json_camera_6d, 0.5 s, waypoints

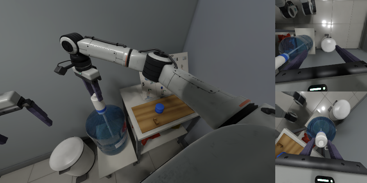R -223 25 494, 0 75 66, -82 -37 43, 56. L -432 154 359, 0 75 66, -87 33 -37, 128. Base. Head -30 41. Camera 507, 0 -75 -66
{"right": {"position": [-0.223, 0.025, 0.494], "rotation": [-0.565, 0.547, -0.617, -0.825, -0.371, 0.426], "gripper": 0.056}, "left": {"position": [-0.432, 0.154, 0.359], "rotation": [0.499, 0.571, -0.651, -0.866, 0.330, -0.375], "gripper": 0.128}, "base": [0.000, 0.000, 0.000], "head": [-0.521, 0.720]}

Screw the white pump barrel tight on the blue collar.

{"right": {"position": [-0.223, 0.026, 0.494], "rotation": [-0.975, 0.145, -0.166, -0.220, -0.643, 0.733], "gripper": 0.049}, "left": {"position": [-0.431, 0.153, 0.359], "rotation": [0.499, 0.572, -0.651, -0.866, 0.330, -0.375], "gripper": 0.128}, "base": [0.000, 0.000, 0.000], "head": [-0.520, 0.721]}
